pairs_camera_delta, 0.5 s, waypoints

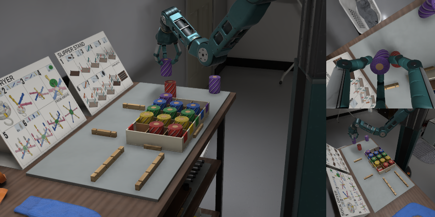R 14 -213 1961, -1 84 54, 20 53 -82, 43, tips 0 -31 151, 26 15 152, -26 15 151. Base. Camera 729, -2 -92 -39

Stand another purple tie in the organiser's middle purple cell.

position x=+29 y=+38 z=-118 rotation rx=-0.2 ry=+5.2 rz=+1.9 grip=-16 thumb thumb_x=+0 thumb_y=+8 thumb_z=-3 index index_x=-12 index_y=-7 index_z=-5 middle middle_x=+11 middle_y=-6 middle_z=-4 | base forward=+0 left=+0 turn_left=+0.0
